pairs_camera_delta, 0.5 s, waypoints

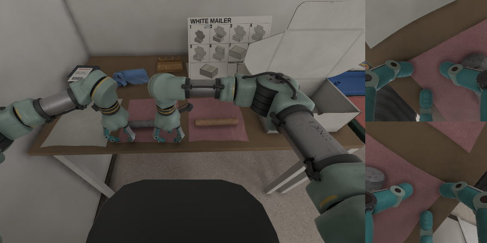R -51 57 627, 0 64 77, 0 77 -64, 40, tips 0 -28 147, 24 14 147, -24 14 147. L -231 56 629, 0 64 77, 0 -77 64, 39, tips 0 28 146, 24 -14 146, -24 -14 147. Base. Head 0 50. Camera 538, 0 -64 -77

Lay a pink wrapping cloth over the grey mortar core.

R: position x=+0 y=+2 z=+3 grip=-1 index index_x=+0 index_y=+0 index_z=+0 middle middle_x=+0 middle_y=+0 middle_z=+0 | L: position x=+0 y=+1 z=+1 grip=+1 thumb thumb_x=+0 thumb_y=+0 thumb_z=+0 index index_x=+1 index_y=+0 index_z=+0 middle middle_x=+0 middle_y=+0 middle_z=+0 | base forward=+0 left=+0 turn_left=+0.0
